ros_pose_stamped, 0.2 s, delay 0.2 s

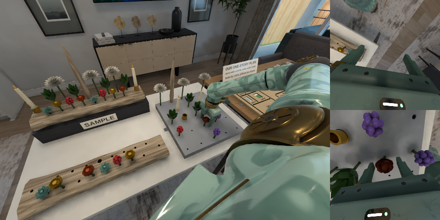R 297 -559 50, 0 0 -100, -94 33 0, 62. L 326 424 309, 0 0 -100, 0 100 0, 110. Base. Head -43 44. Camera 106 -56 606, 52 -49 -70, -68 -73 0
right_pose: {position: {x: 0.2971, y: -0.5586, z: 0.0502}, orientation: {x: 0.578, y: -0.816, z: -0.002, w: 0.000}}
right_gripper: {position: 0.0617}
left_pose: {position: {x: 0.3259, y: 0.4236, z: 0.3092}, orientation: {x: 0.000, y: -1.000, z: 0.001, w: 0.001}}
left_gripper: {position: 0.1100}
base: {forward: 0.0000, left: 0.0000, turn_left: 0.000}
head: {pan: -0.753, tilt: 0.773}

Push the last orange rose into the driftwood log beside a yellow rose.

right_pose: {position: {x: 0.2974, y: -0.5585, z: 0.0500}, orientation: {x: 0.578, y: -0.816, z: -0.002, w: 0.000}}
right_gripper: {position: 0.0397}
left_pose: {position: {x: 0.3261, y: 0.4237, z: 0.3090}, orientation: {x: 0.000, y: -1.000, z: 0.001, w: 0.001}}
head: {pan: -0.752, tilt: 0.773}
